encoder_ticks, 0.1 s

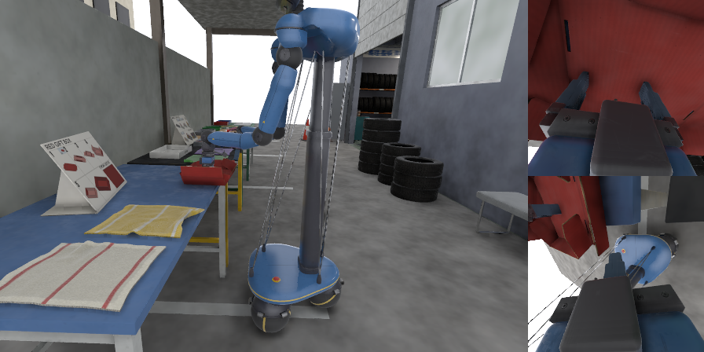R joints 44 -4 96 36 -112 -35, 346 -305 857, 13 63 -76, 3 -77 -64, 0. L joints -26 13 78 0 -91 24, 467 24 815, 0 0 -100, -5 -100 0, 94. Torso joints 751. Base. Camera 195 1505 1232, -2 -97 -26, -100 1 3
2547,2007,3139,2459,770,1652,0,1749,2191,2937,2048,1016,2316,94,751,0,0,2048

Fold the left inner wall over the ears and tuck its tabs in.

2498,2005,3094,2452,820,1678,0,1750,2193,2910,2049,1039,2315,94,750,0,0,2048
